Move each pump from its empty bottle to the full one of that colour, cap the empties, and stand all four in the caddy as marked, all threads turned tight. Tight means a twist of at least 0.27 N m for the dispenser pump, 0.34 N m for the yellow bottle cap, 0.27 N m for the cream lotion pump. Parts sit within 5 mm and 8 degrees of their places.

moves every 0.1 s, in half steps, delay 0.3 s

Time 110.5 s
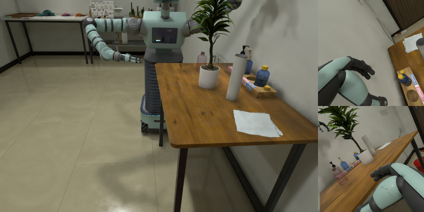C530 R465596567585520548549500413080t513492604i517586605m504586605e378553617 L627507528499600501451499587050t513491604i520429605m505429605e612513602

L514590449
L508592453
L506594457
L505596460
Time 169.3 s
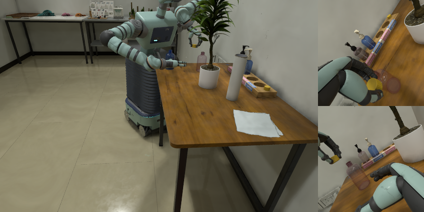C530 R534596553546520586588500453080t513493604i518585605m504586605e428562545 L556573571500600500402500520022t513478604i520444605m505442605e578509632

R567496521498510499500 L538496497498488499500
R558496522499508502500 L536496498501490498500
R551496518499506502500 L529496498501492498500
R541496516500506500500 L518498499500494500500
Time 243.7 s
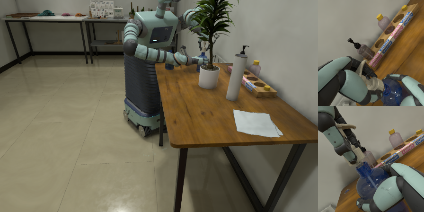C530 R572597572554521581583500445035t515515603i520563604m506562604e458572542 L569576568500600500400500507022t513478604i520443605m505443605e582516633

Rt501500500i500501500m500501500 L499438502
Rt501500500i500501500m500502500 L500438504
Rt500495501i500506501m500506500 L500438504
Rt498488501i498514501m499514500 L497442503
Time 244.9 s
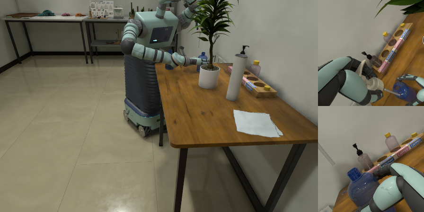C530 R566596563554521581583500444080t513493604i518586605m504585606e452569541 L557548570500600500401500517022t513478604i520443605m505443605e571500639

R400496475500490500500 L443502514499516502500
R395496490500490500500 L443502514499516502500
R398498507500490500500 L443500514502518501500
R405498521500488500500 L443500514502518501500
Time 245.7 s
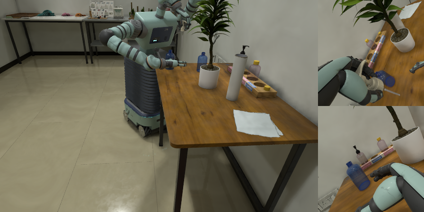C530 R525596556545521587589500454080t513493604i518586605m504585606e421558547 L531550574500600500410500543022t513478604i520443605m505443605e563498637

R460498530500494500500 L454500510500514500500e488514484
R470498524500494500500 L465500509499510502500
R485496515 L482498505499506502500
L496498505
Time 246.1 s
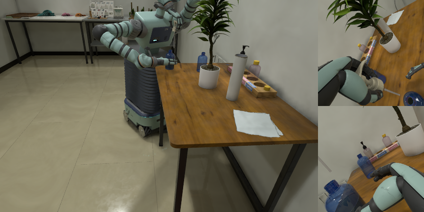C530 R513596563541521589591500458080t513493604i518586605m504585606e413553551 L519550576501600500415501553022t513478604i520443605m505443605e559500634

L501498503
hold
R501496507
R510496522
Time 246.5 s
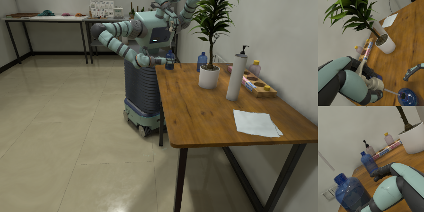C530 R511596564540521589591500459080t513493604i518586605m504585606e411553552 L517551577500600500417500555022t513478604i520443605m505443605e558500634

R520498539
R523498547
R522498549
R517498545
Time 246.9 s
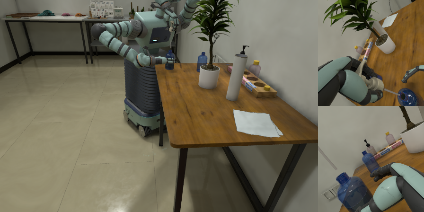C530 R514596570540521589591500459080t513493604i518586605m504585606e412553552 L517551577500600500417500555022t513478604i520443605m505443605e558500634

R514496537t500504500i499497500m500498499
R513496530t500507500i499495500m500496499
R509496524i500495500m500495500
R504496515t500506500i500495500m500494500
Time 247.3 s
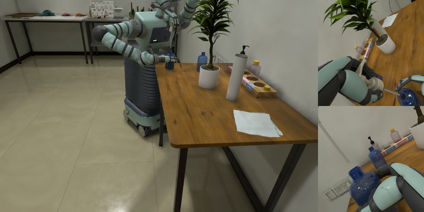C530 R518596578540521589591500459078t513494604i518585605m504585605e414556550 L517551577500600500417500555022t513478604i520443605m505443605e558500634

Rt500506500i500495500m500494500
R501498503t500507500i500495500m500495500
Rt500506500i500495500m500495500
Rt500506500i500495500m500495500
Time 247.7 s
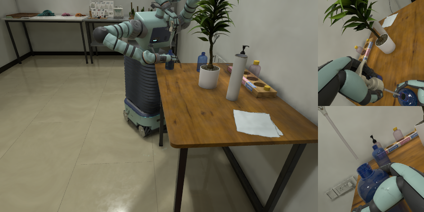C530 R519596581540521589591500459063t513502604i518578605m504578605e414557550 L517551577500600500417500555022t513478604i520443605m505443605e558500634

Rt500505500i500495500m500495500
Rt500505500i500495500m500495500
Rt499500500i500501500m500495500
Rm500495500
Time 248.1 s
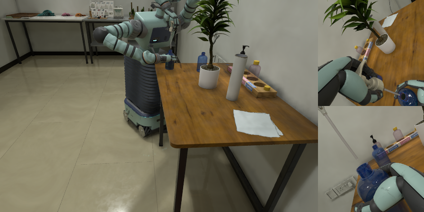C530 R519596581540521589591500459050t513509604i518572605m504572605e415557550 L517551577500600500417500555022t513478604i520443605m505443605e558500634

Rt500499500m500495500
Rm500495500
Rm500495500
Rt500511500i500494500m500498500
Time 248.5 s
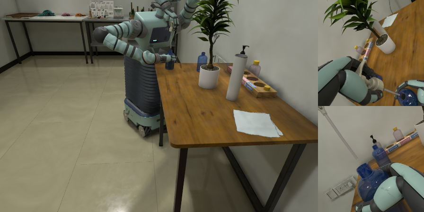C530 R519596581540521589591500459047t513509604i518573605m504565605e415557550 L517551577500600500417500555022t513478604i520443605m505443605e558500634

Rt502531493i500480497m500492497
R499500502t504546482i499469493m500486495
R501504503t505546478i499470491m500482493
R501508503t504542481i499472493m500481493
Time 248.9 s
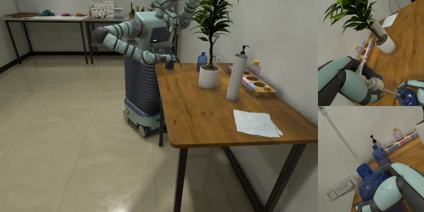C530 R519596581540521589591500459039t513514604i518568605m504564605e414557550 L517551577500600500417500555022t513478604i520443605m505443605e558500634

R499510502i500474494
R500510500
Rt504542480i499473493m500484494
hold
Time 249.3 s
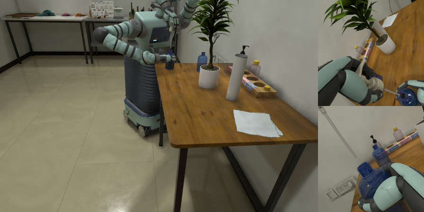C530 R519596581540521589591499459033t515518603i518564603m504563605e415558550 L517550577500600500417500555022t513478604i520443605m505443605e558500634

hold
L500508500
L501524498
L503538499
L502550501
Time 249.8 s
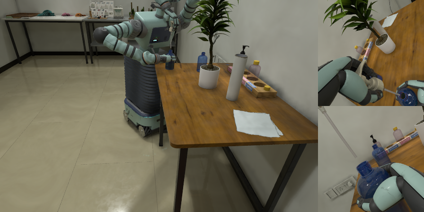C530 R519597581540521589591499459033t516517603i520564603m505562605e415558550 L517552577500600500417500555022t513478604i520443605m505443605e558501633

L499558502
L499560502t502491498i499504499e507534475
L500554500
L501546498
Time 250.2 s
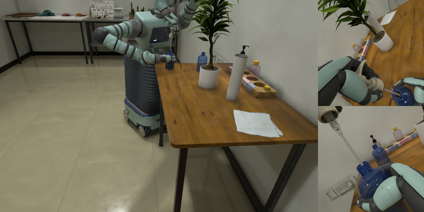C530 R519597581540521589591499459033t516517603i520564603m505562605e415558550 L517563576500600500417500555022t513478604i520443605m505443605e559505630

Rt503546477i497470491m499479493 L502538501
L501532503
L501522503
L499516502
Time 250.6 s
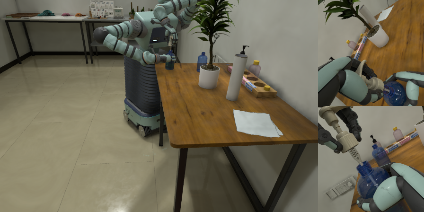C530 R519597581540521589591499459033t517517603i522564603m505562605e415558550 L517574576500600500417500555022t514478604i520443605m505443605e559511625

L499512502
L502508501t500491498
L502508501
L502508501
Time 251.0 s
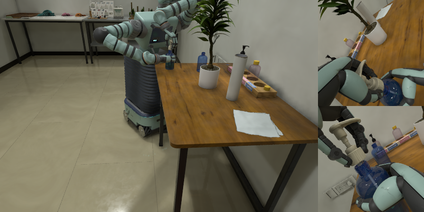C530 R519597581540521589591501459032t517516603i527562603m505561606e415558550 L517579576500600500417500555022t514478604i520443605m505443605e559513624

L501510503t500490497m500505498
L501512503t500488497i499505499m500506498
L502512501t500487497i499506499m500507498
hold
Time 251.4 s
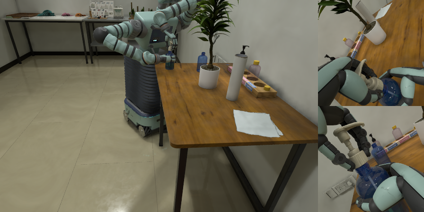C530 R519597581540521589591501459032t517516603i527562603m505561606e415558550 L517580576500600499417501555022t513478604i520443605m505443605e559513624

Li499507498
hold
R502502501 L501506503
L501498503e503506497
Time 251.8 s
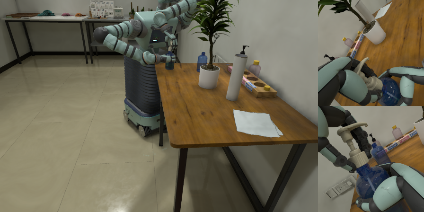C530 R519597581540521589591501459032t517516603i527562603m505561606e415558550 L517581576500600500417500555022t513477604i520443605m505443605e559514623

L501488503e504502500
L502482501
L501478503500500500500t501489497i499505499m500506498
L501482503t501491498i499504500m500505499
L499492502
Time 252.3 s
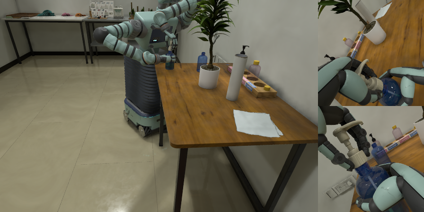C530 R519597581540521589591501459032t517516603i527562603m505561606e415558550 L517579576500600500417500555022t512478604i520444605m505443605e560513624

hold
Lm500505498
hold
hold
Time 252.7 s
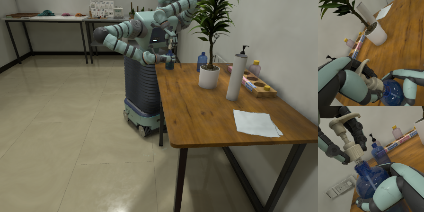C530 R519597581540521589591501459032t517516603i527562603m505561606e415558550 L517577576500600500417500555022t513478604i520443606m505443606e559512624

L504498502
hold
hold
hold
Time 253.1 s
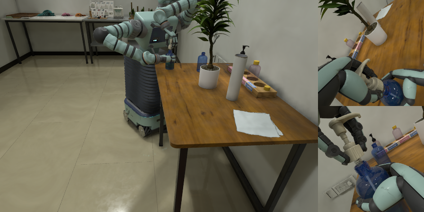C530 R519597581540521589591501459032t517516603i527562603m505561606e415558550 L517577576500600500417500555022t513478604i520443606m505443605e560512624

L500506504
L502514505
L503518503
L501518503
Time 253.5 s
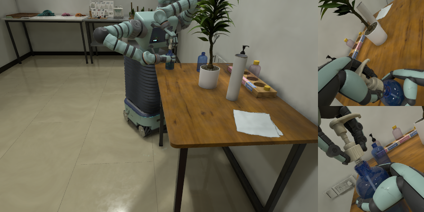C530 R519597581540521589591501459032t517516603i527562603m505561606e415558550 L517578576500600500417500555022t513478604i520443606m505443605e560512624

L501516503t500490497i500505498
L502514501t500488497m500506498
Lt500486496i499506498
Lt500485496
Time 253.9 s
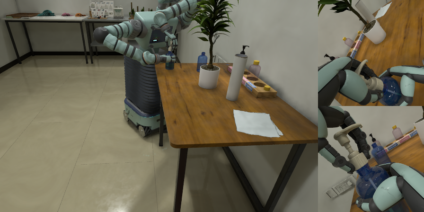C530 R519597581539521589591501459032t517516603i527562603m505561606e415558550 L517582577500600500417500555022t513478604i520444605m505444605e560514623

hold
hold
L504502502500546500500e557540495
L501502503502590501500
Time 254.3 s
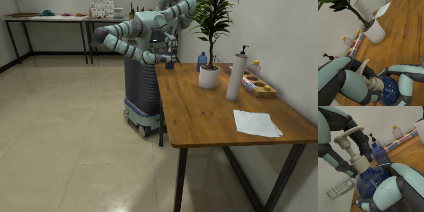C530 R519597581539521590591501460032t517516603i527562603m505561606e415558550 L517583576500600500417500555022t513479604i520444605m505445604e559514623

L505502502502604501500
L504502502499606502500e609620511
L501502503499606502500
L503502503500606500500
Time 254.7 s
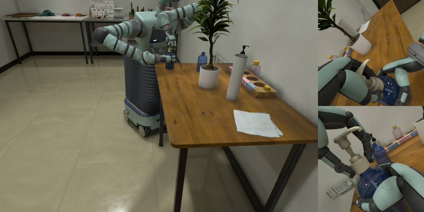C530 R519597581539521589591501459032t517516603i527562603m505561606e415558550 L517583577500600501457499590022t513478604i520444605m505445604e576527623

L504502502500606500500
L504502500499606502500e530602520
L504502502499606502500
L502502501500606500500
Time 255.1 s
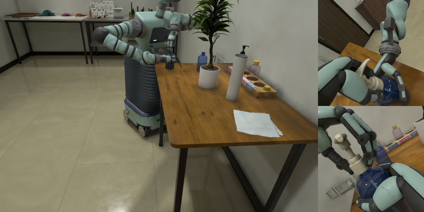C530 R519597581539521589591501459032t517516603i527562603m505561606e415558550 L517583577501600500536499593021t513477604i520443605m505444605e592551628

L502502501502604501500t499487496e472546483
L502502501502606501500
L502502501500606500500
L502502501499598502500t500491498i499506499m500505499
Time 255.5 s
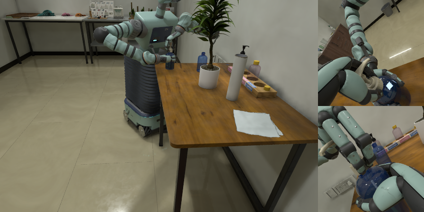C530 R519597581539521589591501459032t517516603i527562603m505561606e415557550 L517583577501600500592499539021t513477604i520443605m505443605e591564627

L502500501499560502500t500497500i500502500m500502500
L502500501500518500500t501501500i500499500m500499500
L503502503501496498500t501501500i500498500
L503500503501482498500t500501500i500498500m500498500
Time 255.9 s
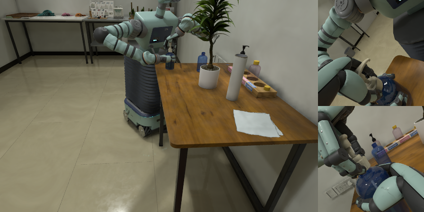C530 R519597581539521589591501459032t517516603i527562603m505561606e415558550 L517583576499600500597501474022t512477604i520443605m505443605e582564621

L502498501501450498500t500502500i500497500m500498500
L502498501500420500500t500506500i500495500m500495500e542514529
L504496502499406502500i500496500
L501496503499404502500i500498500
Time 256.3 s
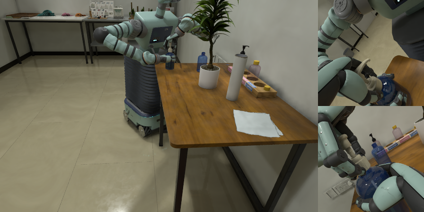C530 R519597581539521589591501459032t517516603i527562603m505561606e415558550 L517583576501600500600499492027t512479604i520440605m505440605e585564623

L499496502500404500500e530470520
L499494502500404500500
L501494503497404501500e503444499
L501496503497404501500
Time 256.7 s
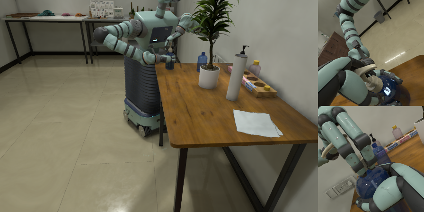C530 R519597581540521589591501459032t517516603i527562603m505561606e415558550 L517583577501600501579499561036t512484604i520436605m505436605e594561629

L499496502499404502500
L499494502502404501500
L499494502502404501500
L499496502500404500500t501497500i500503500m501503500
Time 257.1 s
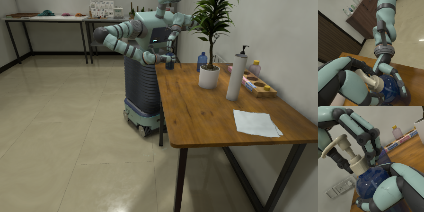C530 R519597581539521589591501459032t517516603i527562603m505561606e415558550 L517583577500600500517500599036t512485604i520436605m505436605e591545627

L499496502500404500500t501491500i500508500m501508500
L497494501501408498500t500488500i500512500m500512500e401426491
L497494501501442498500t500498500i500501500m500501500
Lt501495498i499500499m500499499
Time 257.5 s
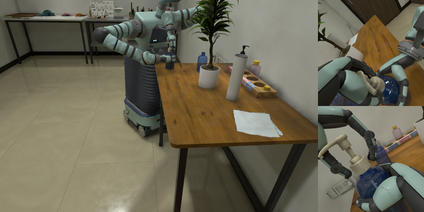C530 R519597581539521589591501459032t517516603i527562603m505561606e415558550 L517583577499600500446500584030t513482604i520439605m506439605e573522623

Lt503489497i499502498m500501498
L502498501500508500500t503486496i499505498m500504498
L499498502500546500500t503488497
L499498502502584501500t503486497i499507499m500505499
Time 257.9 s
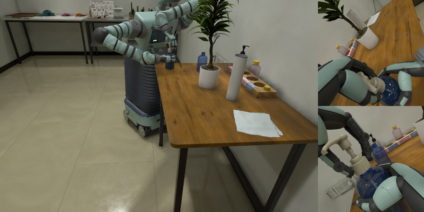C530 R519597581539521590591501459032t517516603i527562603m505561606e415558550 L517582577500600500427500568024t511479604i520442605m506443604e565517623

L502498501502602501500t502487497
L502498501499606502500
L502498501499606502500t501487496e580626522
L499500502499604502500
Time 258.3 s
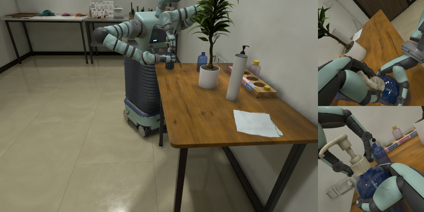C530 R519597581540521589591501459032t517516603i527562603m505561606e415558550 L517582577501600501473500596022t512477604i520442605m506444604e581531624

R502504501499498497500 L499500502501604503500
L502500501502606501500
L502500501500606500500e495570498
Rt503547476m499480491 L500500500499604502500
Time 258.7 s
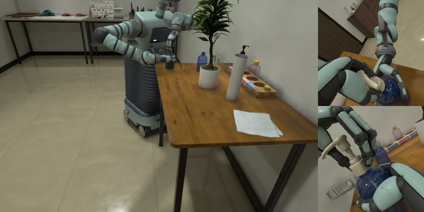C530 R519597581540521589591501459032t517516603i527561603m505561606e415558550 L517582577501600500550500586021t511477604i520442605m506444604e594554628

L499500502500604500500
L501498503500606500500
L501498503500606500500
L499498502500598500500t501491498i499506498m500504498
